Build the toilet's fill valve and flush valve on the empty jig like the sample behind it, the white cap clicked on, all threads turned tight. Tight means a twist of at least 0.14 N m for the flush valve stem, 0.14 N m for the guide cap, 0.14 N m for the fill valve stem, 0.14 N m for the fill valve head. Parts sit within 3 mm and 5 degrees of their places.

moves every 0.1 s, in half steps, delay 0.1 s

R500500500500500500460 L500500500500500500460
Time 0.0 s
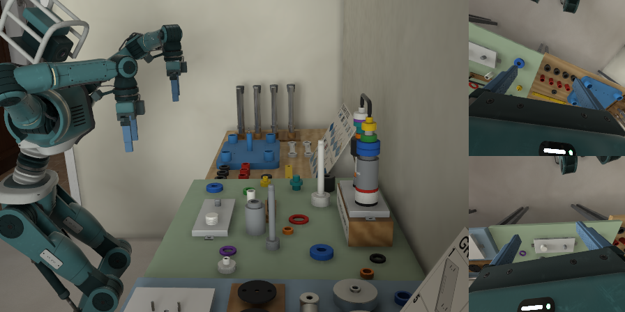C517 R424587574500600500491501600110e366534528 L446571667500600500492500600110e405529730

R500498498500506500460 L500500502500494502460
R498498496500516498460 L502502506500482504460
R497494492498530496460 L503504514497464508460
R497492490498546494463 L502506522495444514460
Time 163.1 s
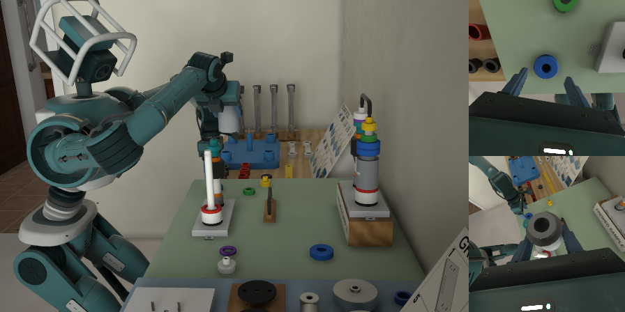C517 R493566565520567572597500474054e442559469 L476634636500600500465500406074e447566705

R444512494e466498475 L502538502
R436524493 L502548502
R446540496 L502544502
R466552497 L500530500
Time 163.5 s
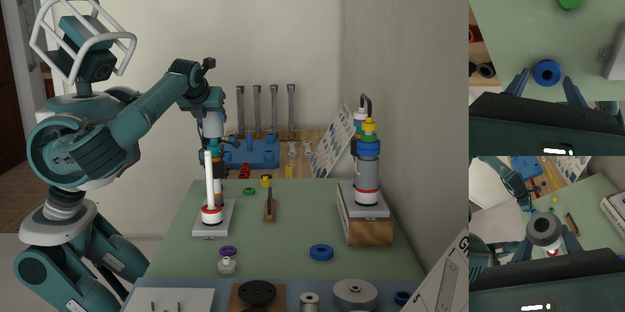C517 R481570564520567572596499473054e436559464 L477643636500600500465500406068e448569704

R484548497 L500516500
R494540498 L500504500500500500481
R500542500
R500552500
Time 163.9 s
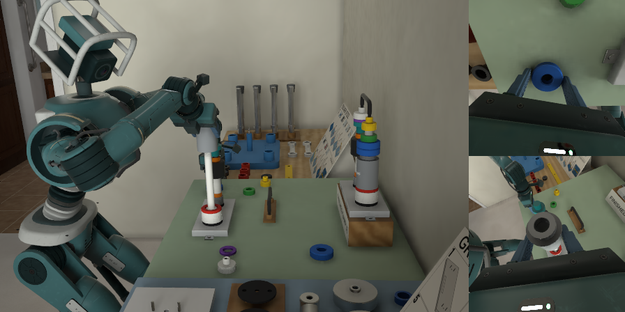C517 R477578563520567572596500474054e432564460 L477646636500600500465500406063e449571704

R500574500
R500594500 L500500500
R500604498
R500604498498500500500e494528496
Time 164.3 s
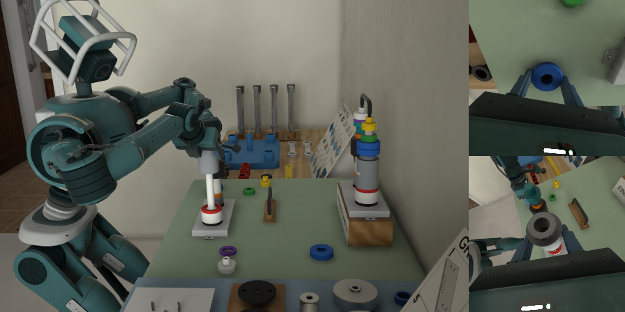C517 R478596564520566572597500474054e431570459 L477646636501600500465500406056e449571704

R500602496
R500594496
R498570498
R498544498
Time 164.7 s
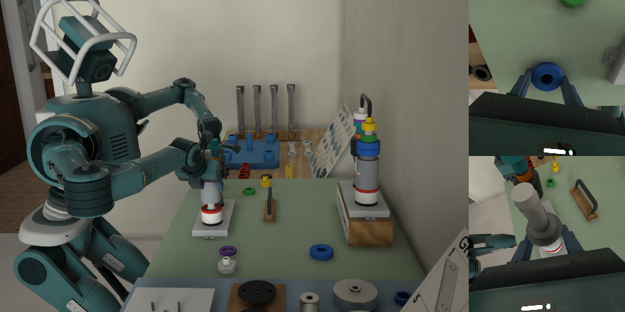C517 R478616564519567572597500474054e430577458 L477646636501600500465500406056e449571704

R500520496
R500506496500500500518
hold
hold
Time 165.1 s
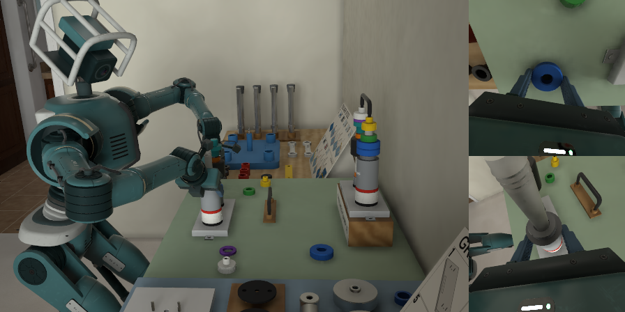C517 R477620564520566572597500474055e430579458 L477646636501600500465500406056e449571704

hold
hold
hold
R498484494 L500484500e498486500
R497464486 L498464496500502500500
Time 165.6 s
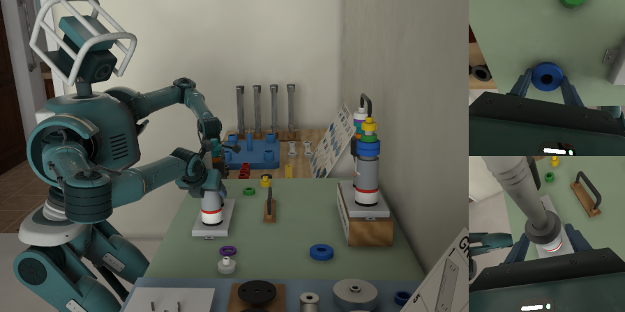C517 R477620563520566572597500474072e430579458 L477646636501600500465500406056e449571704

R494440475500500500503 L492438477500508500500
R492428469 L485418457500514502500
R496440474500504500500 L477410438500514502500
R504462476500512500500 L470410424500510500500
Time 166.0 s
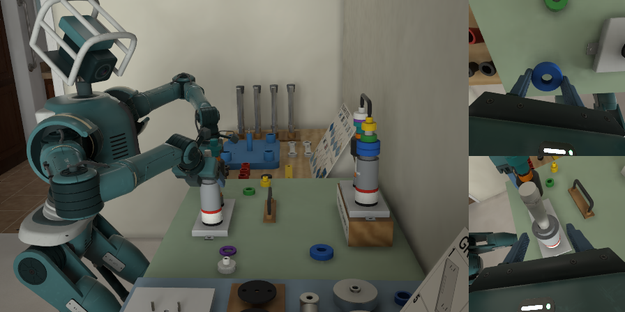C517 R476609559520567572597500474075e425576456 L475634632500600500460500408056e450565702

R531486460500526500500 L468416415e547436435
R559502436500540500500 L469420409500498500500
R582516420502548500500 L469424405500494502500
R595522413504554500500 L469428401500494502500
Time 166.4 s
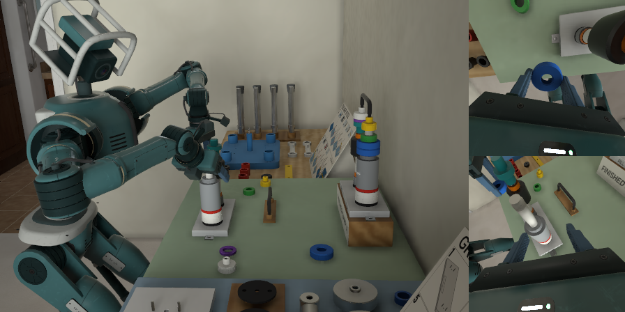C517 R481605552529567568592499461075e419574453 L470617617501600500457501410056e460552689

R605528416504558498500 L479432400498494500500
R608536424504562496500 L490432399e519446403
R611546438502562498500e541508511 L503430402500504502500
R610552448500560498500e558510522 L519428405500512502500
